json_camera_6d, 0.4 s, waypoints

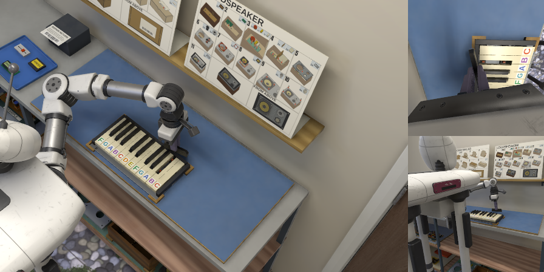R -92 29 1687, 2 62 78, -44 71 -55, 9. Base. Camera 1480, 7 -58 -81
{"arm": {"position": [-0.092, 0.029, 1.687], "rotation": [0.898, 0.333, -0.286, -0.439, 0.708, -0.554], "gripper": 0.009}, "base": [0.000, 0.000, 0.000]}

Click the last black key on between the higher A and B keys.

{"arm": {"position": [-0.102, 0.043, 1.675], "rotation": [0.340, 0.715, -0.611, -0.940, 0.231, -0.253], "gripper": 0.000}, "base": [0.000, 0.000, 0.000]}
